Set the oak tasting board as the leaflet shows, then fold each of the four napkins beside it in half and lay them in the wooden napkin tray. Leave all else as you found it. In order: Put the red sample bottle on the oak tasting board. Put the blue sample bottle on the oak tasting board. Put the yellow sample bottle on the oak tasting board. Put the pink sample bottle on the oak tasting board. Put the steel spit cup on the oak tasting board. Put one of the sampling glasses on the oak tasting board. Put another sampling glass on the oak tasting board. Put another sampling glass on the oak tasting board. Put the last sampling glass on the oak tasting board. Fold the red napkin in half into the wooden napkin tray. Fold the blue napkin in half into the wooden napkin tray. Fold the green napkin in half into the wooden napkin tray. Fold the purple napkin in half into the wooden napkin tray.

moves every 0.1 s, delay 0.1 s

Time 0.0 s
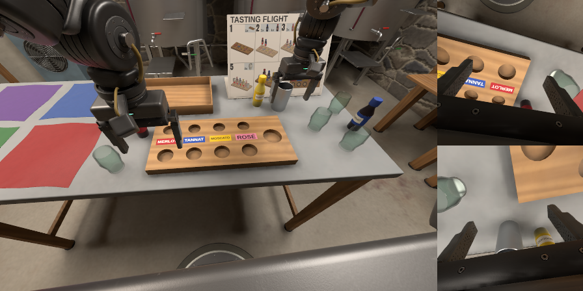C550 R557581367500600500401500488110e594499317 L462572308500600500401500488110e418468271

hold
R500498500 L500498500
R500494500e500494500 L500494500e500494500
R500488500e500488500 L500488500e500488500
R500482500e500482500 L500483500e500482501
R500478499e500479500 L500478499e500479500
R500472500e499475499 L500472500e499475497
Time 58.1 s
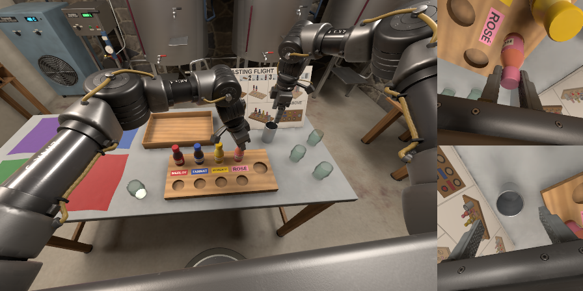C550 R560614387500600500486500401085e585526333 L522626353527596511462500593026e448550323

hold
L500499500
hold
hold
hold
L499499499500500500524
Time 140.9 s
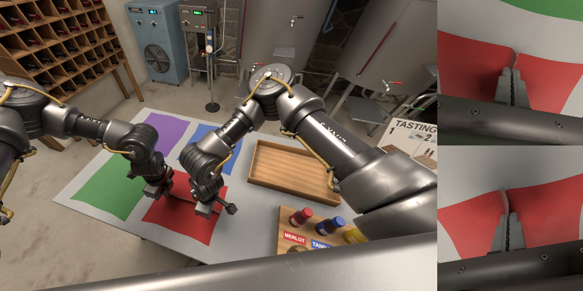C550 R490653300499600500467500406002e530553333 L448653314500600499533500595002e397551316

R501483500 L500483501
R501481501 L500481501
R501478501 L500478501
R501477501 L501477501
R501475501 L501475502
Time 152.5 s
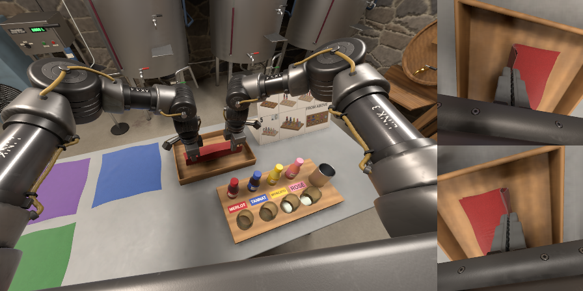C550 R515644362500600500531500405002e563543339 L472644349501600500469500595002e424546323

R503513490e505507501 L503512490
R503510492e505506501 L503509492
R502510492 L502511492
R502506495 L501506495
R501504497 L501504497
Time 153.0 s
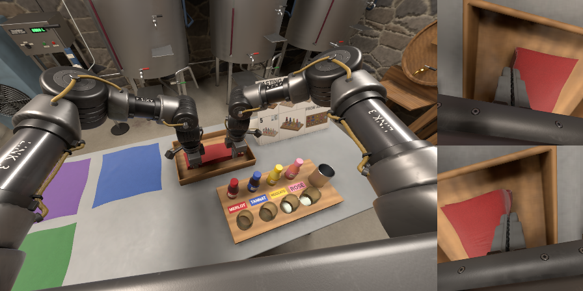C550 R516651358500600500531500405002e564548339 L474651344500600500469500595002e425551323

R501502499
L500503500
hold
hold
hold
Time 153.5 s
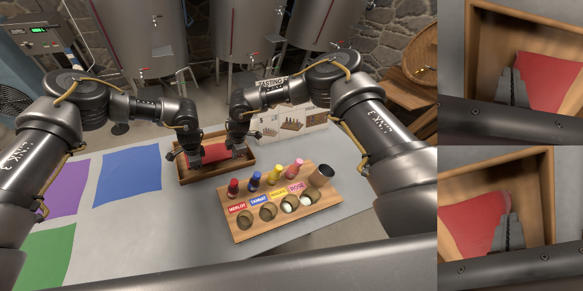C550 R517652357500600500531500405002e565548339 L474652343501600500469500595002e425551323

hold
R500500500500500500522 L500499500500500500522
R500500500
hold
L500500499
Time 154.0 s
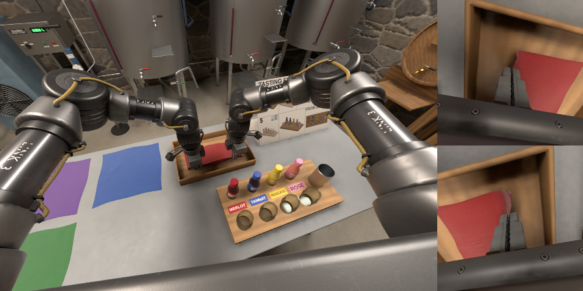C550 R517652357500600500531500405017e565548339 L474652343501600500469500595009e425551323

hold
hold
hold
R501500499 L501500499
R501499498 L501499498
R501499497 L501499497
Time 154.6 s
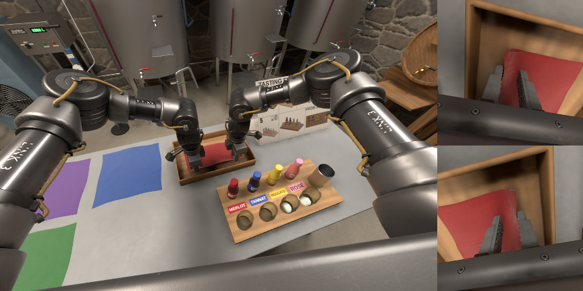C550 R517652357500600500531500405024e565548339 L474652343501600500469500595024e425551323

R501499496 L501499497
R501499497 L501499497
R501497497 L501497497
R500494498 L501494498500500501500
R500491498 L500490498
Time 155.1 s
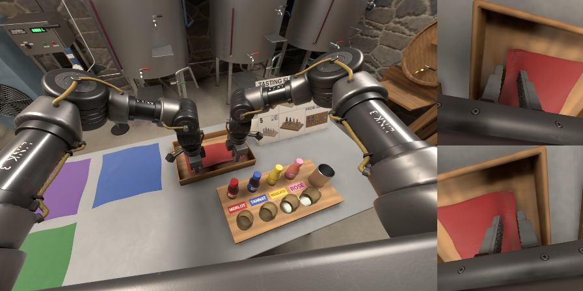C550 R518651356500600500531500405024e566547339 L475651342501600500469500595024e425551323

R500487498 L500487498
R500484498 L500484499
R500482499 L500482500
R500480500500500500526 L500480500500500500526
R500476502 L499475502
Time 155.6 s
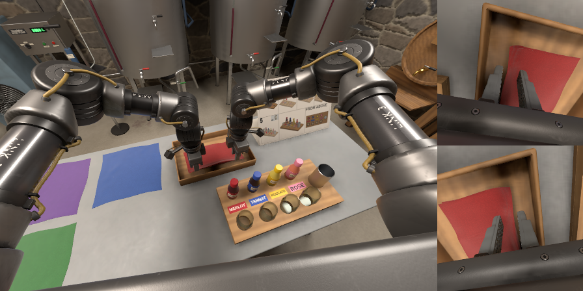C550 R518644355500600500531500405024e568542339 L475644341500600500469500595024e424545323

R499470504 L499470503
R499466505e500474495 L499467505
R498466505 L498467505e499476496
R498473504 L499473504e499479496
R498481503 L499481503e499484497
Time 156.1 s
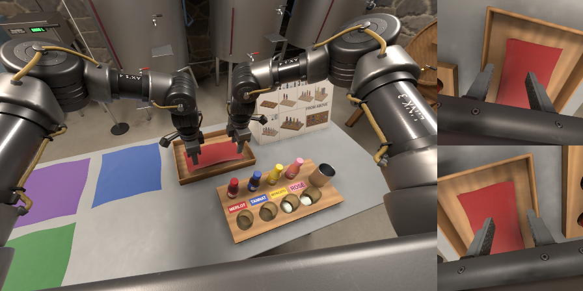C550 R517628357500600500531500405050e568530337 L474628343500600500469500595050e423534321

R500492502 L500492501
R500497501
hold
hold
hold
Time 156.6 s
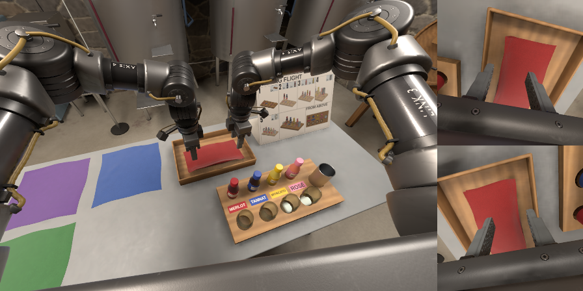C550 R517625358500600500531500405050e568528336 L474625344500600500469500595050e423532321

B500500504
B500500514
L499500500 B500500530
R498500500 B500500546
L496500500 B500500558
R496499500 B500500568
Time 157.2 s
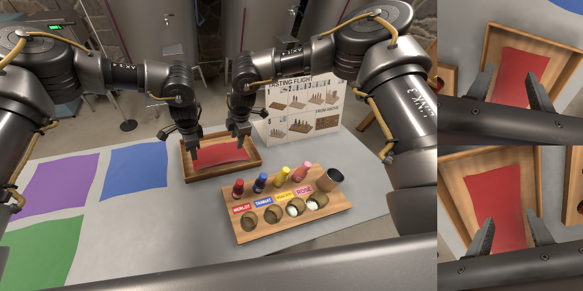C550 R516625358500600500531500405050e567528336 L474625344499600500469500595050e422532321

L498499499 B500500573
B500500576
B500500574
R500500499 B500500570
L500500500 B500500562
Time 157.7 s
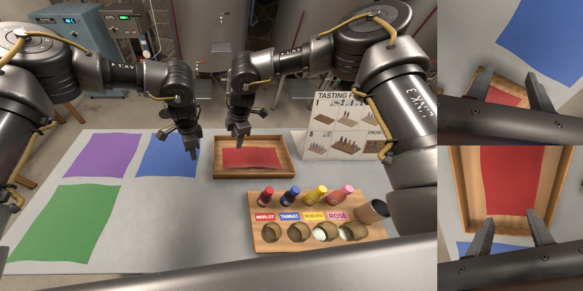C550 R516625358500600500531500405050e568528336 L474625344500600500469500595050e422532321

B500500550
R502500500 B500500536
L502500500 B500500520
R503500500 L503500500
R503500500
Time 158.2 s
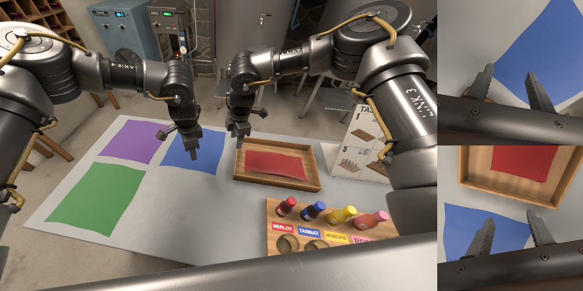C550 R517625358500600500531500405050e568528337 L474625344500600500469500595050e423532321

L502499500
hold
hold
hold
hold
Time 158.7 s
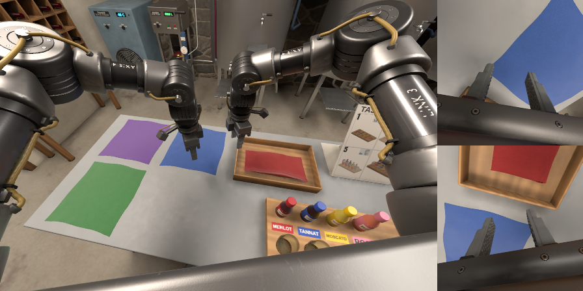C550 R517625358500600500531500405050e568528336 L474625344500600500469500595050e423532321

hold
R499501501500501500500 L498501503500501500500
R496502502500503500500 L495503506500503500500
R492505504500505500500 L490505512500505500500
R489508506500507500500 L486508517500507500500
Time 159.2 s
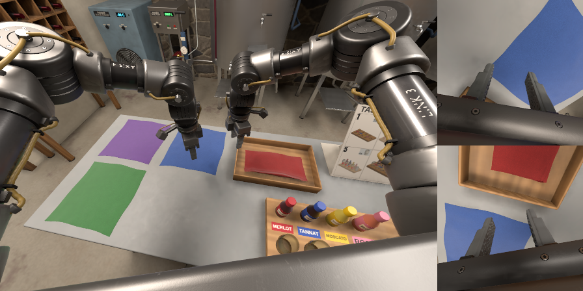C550 R516625358500600500528500404050e566530337 L473625345500600500472500596050e422532321

R485510509500510500500 L481510524500510500500
R481512510500512500500 L478513529500512500500
R479514511500513500500 L476514532500513500500
R478514511501514500500 L475514533500514500500
R477514512501515500500 L476514534501515500500
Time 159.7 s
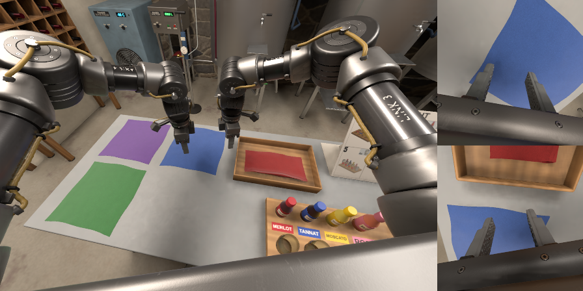C550 R509630362500600499513499401050e559535338 L464630357500600499487501599050e421536321

R477514512500514500500 L477514534501514500500
R477515511500514500500 L478515533501514500500
R478515510500513500500 L479514531500513500500
R481516509501511500500 L483516526500511500500
R486518507501508500500 L487517520501508500500e512524502
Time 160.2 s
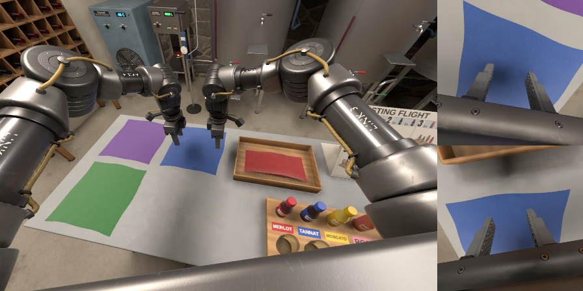C550 R498637368500600499489499401050e545543337 L453637373500600499511501599050e426542323

R491519505501505500500 L492519513501506500500e509526502
R494520503500503500500 L495520507
R497521501 L498521503
R499519500 L499519501
R500517499 L501517500
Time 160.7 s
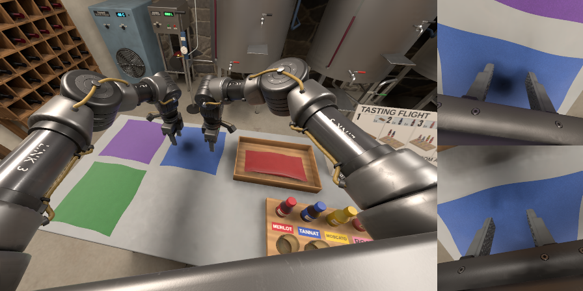C550 R493648370500600500480500402050e537553336 L449648379500600500520500598050e431555324

R500514499 L501514500
R500509500 L500510500
R500506500 L500506500e502510499
L500502500
hold
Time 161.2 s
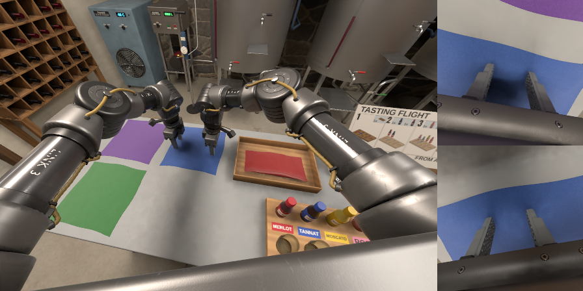C550 R493653370500600500480500402050e536557335 L449653379500600500520500598050e433559323

hold
hold
R501500500 L500500500
R500501500 L500501500
R500503500 L500503500
R500503500 L500503500
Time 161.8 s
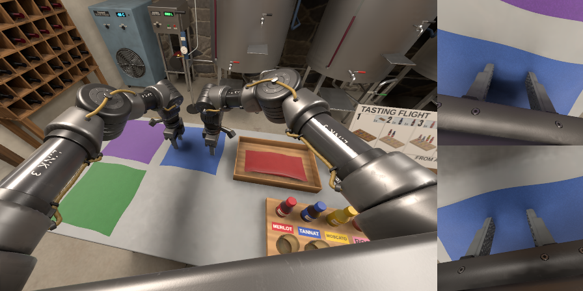C550 R493653370500600500480500402050e536557335 L449653379500600500520500598050e433559323

R500503500 L500503500
R500503500 L500503500
R500504499 L500504499
R500504499 L500504499
hold
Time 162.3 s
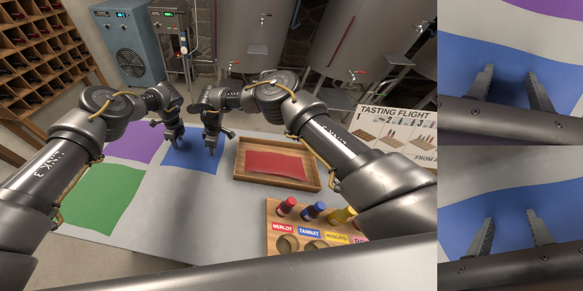C550 R493654370500600500480500402050e536558336 L449654379500600500520500598050e433561324

hold
R500504500500500500491 L500504500500501500492
R500503500500500500490
R500503500500500500490
R501503501500500500503
R501504501500500500496 L500503501500500500493
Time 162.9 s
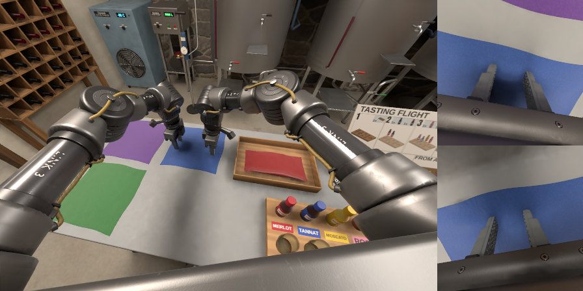C550 R493654370500600500480500402041e536558336 L449654380500600500520500598042e434561324

hold
L500504501
R501503501
R501503501500500500490 L500504501500500500493
hold
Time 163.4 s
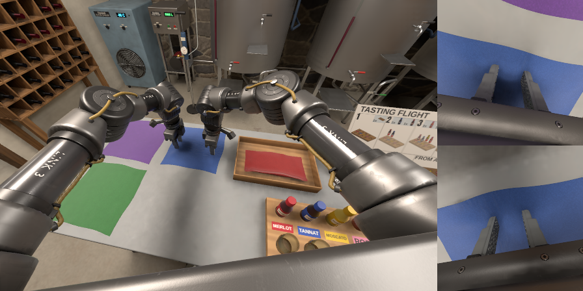C550 R493654370500600500480500402031e536558336 L449654379500600500520500598031e434561324

R500504501500500500495 L500504501500500500493
hold
R500504501500500500492 L500504500500500500492
hold
R501503501500500500493 L499504500499500500493
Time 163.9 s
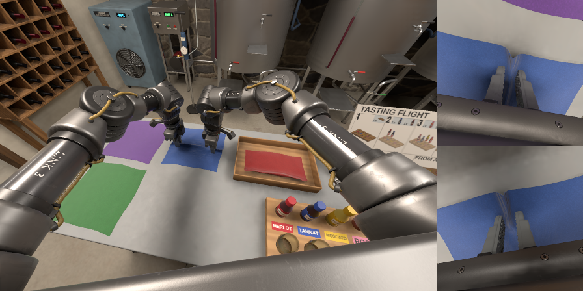C550 R493654370500600500480500402018e536558336 L449654380500600500520500598017e434561324

hold
R501504501500500499496 L499504500500500500496
hold
L499504499500500500495
R500503500500500500495
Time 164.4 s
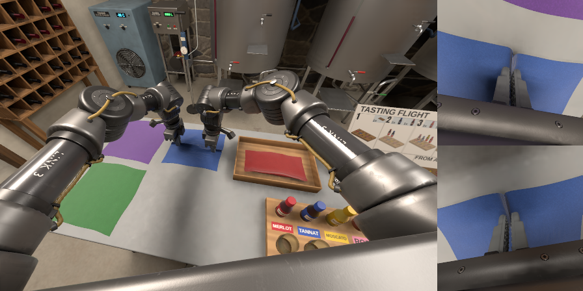C550 R493654370500600500480500402006e535558336 L449654380500600501520499598004e433561324

hold
R501504501
hold
L499503500
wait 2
R501502500
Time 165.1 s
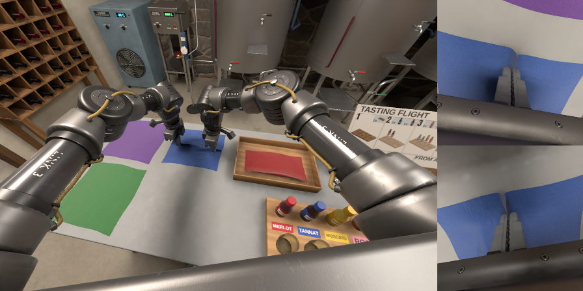C550 R493654370500600500480500402002e536558336 L449654380500600501520499598002e433561324

R501501501 L499501500
R501499501 L499499500
R501495501 L499495500
R501490500 L499490500
R501485500 L499485500
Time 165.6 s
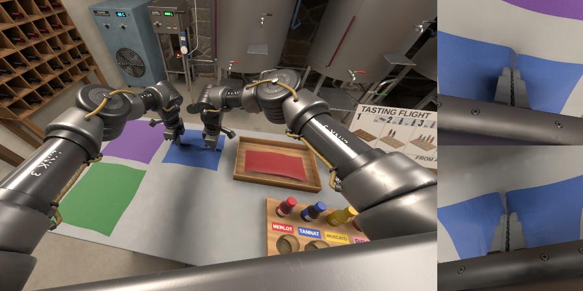C550 R493653370500600500480500402002e537556335 L449653379501600500520500598002e432559323

R501480500 L499481500
R501477500 L499478500
R500475500 L499474500
R501473500 L499472499
R500472499 L499471500
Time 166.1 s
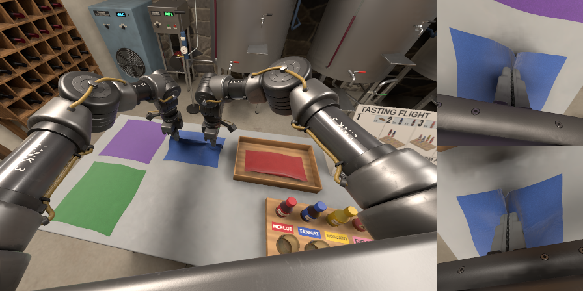C550 R493643370500600500480500402002e538551336 L449643379501600500520500598002e430553323

R501471499 L499471500
R501472500 L499471500
R502472501 L500470499500499501500
R504474502499498500500 L501473498499498501500
R506475503499496500500 L503474497500496501500
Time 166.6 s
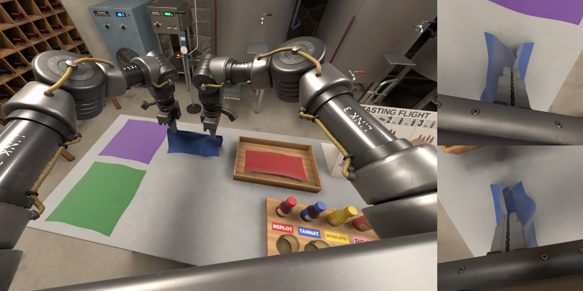C550 R493629370500600500480500402002e540542336 L449629379500600500519500598002e428543323

R509478505500494500500e503480498 L506478496500494500500
R510480507500492499500e504480497 L507479495500491500500
R512483509500489499500e504485498 L509482493500489500500e501484498
R514484511500487500500 L511483492500488501500e502482497
R516486513500487500500 L514486491500487500500e503485498
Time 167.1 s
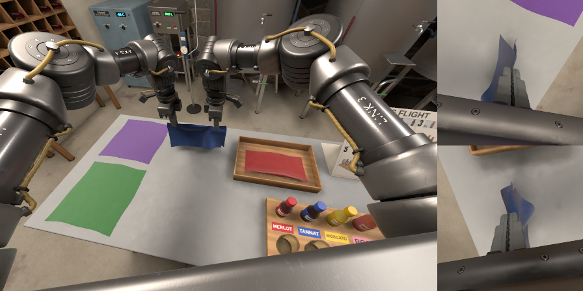C550 R497619374500600500494500400002e543533335 L453619377500600500506500600002e427536322

R517486513500487500500 L515486491500486500500e503487498
R516487513500486499500 L516486491500486500500e505487498
R514487512500486499500 L515486491500486500500e508485498
R512487512500487499500 L515487491499487500500e508486497
R511488511500489500500 L513488491499488500500e507487497
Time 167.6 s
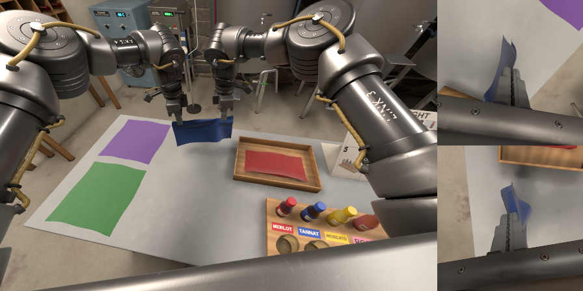C550 R505612380500600499517499401002e545528335 L460613373500600500484500599002e429529321

R510490509501491500500 L512490493500490500500e506493499
R508492507501492500500 L510492495500492501500e504495498
R505495504 L507494496500494501500e504496499
R503497503500497499500 L504497497e504494498
L501498498500498500500
